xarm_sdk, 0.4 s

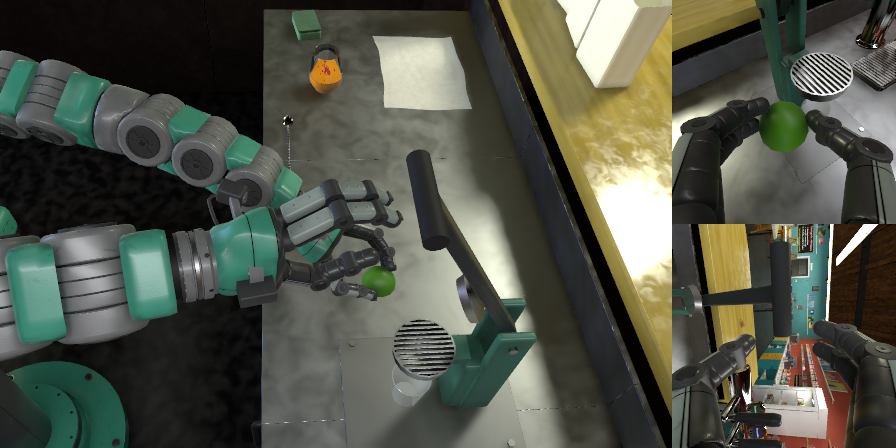R 871 -189 1450, 94 31 -10, 10 3 99, 55, tips 0 -37 146, 12 36 147, -12 36 147. L 918 -35 1130, 79 -32 -53, -46 -88 -14, 38, tips 0 29 145, 12 -22 145, -12 -31 147. Camera 818 -505 1885, 4 60 -80, 100 1 5
right.set_servo_cartesian([871.3, -189.3, 1450.3, 95.9, 0.1, 108.4])
right.set_gripper_position(373)
right.move_thumb(0.0, -36.6, 145.7)
right.move_index(11.5, 35.7, 146.6)
right.move_middle(-11.5, 36.0, 146.7)
left.set_servo_cartesian([917.9, -34.6, 1130.5, -164.9, -57.0, -40.3])
left.set_gripper_position(258)
left.move_thumb(0.0, 29.3, 145.5)
left.move_index(11.5, -21.5, 145.3)
left.move_middle(-11.5, -30.6, 146.7)

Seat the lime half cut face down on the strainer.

right.set_servo_cartesian([871.3, -189.2, 1450.4, 95.9, 0.1, 108.5])
right.move_thumb(0.0, -37.2, 145.7)
right.move_index(11.5, 35.3, 146.5)
right.move_middle(-11.5, 35.9, 146.7)
left.set_servo_cartesian([961.1, -104.5, 1133.5, -166.1, -57.9, -42.2])
left.set_gripper_position(157)
left.move_thumb(0.0, 21.1, 143.6)
left.move_index(11.5, -21.3, 144.6)
left.move_middle(-11.5, -19.5, 144.5)
